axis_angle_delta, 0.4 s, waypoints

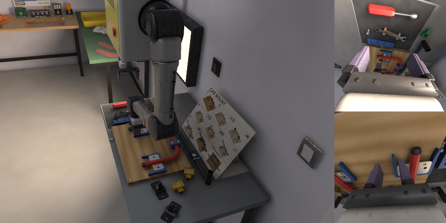R 7 30 77, 0 0 -100, -1 100 0, 40. L 46 329 224, 0 -14 -99, 100 0 0, 94. Base. Camera -269 -1032 993, 32 75 -58, 93 -35 6

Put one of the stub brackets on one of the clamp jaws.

right position: 0.5 -14.8 0.4; rotation: 0.12 -0.01 0.99 2.3
left position: 0.0 0.0 0.0
base: 0.0 0.0 0.0
